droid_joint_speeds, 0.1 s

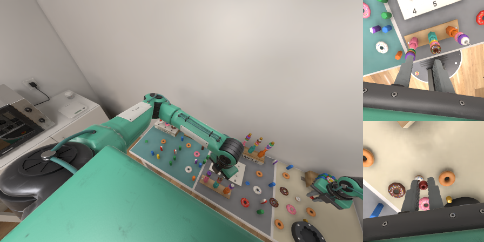R joints 78 61 -116 84 -94 52 53, 555 -482 74, 1 0 -100, -46 -89 -1, 15. L joints 69 18 -95 118 66 -89 73, 387 -14 200, 2 -1 -100, -47 -88 0, 34. Torso joints 802. Base. Camera 125 34 791, 58 33 -75, 49 -87 0

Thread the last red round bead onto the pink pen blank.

[0.38, 0.02, -0.19, 0.75, -0.27, 0.21, 0.77, 0.93, 0.08, 0.73, 0.01, 0.41, 0.04, 0.10, -0.31, 0.69, 0.003, 0.000, 0.000, 0.00]
